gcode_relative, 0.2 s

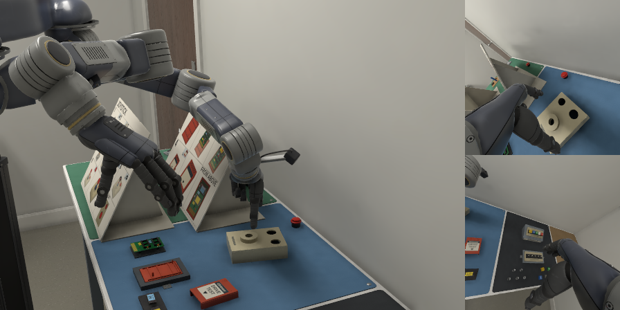R 392 -332 321, 0 0 -100, 100 0 0, 96, tips 15 -12 123, 21 106 124, 4 106 125, -13 107 122, -28 104 102. L 521 94 104, 0 0 -100, 5 -100 0, 96, tips 16 12 123, 24 -104 125, 6 -106 125, -10 -40 66, -21 -39 59. Base. Camera 654 -1076 666, -14 93 -34, 99 14 -4

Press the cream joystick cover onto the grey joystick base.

T2 G91 G1 X-0.9 Y0.2 Z-11.4 A0.1 B0.1 C7.2 S96.0
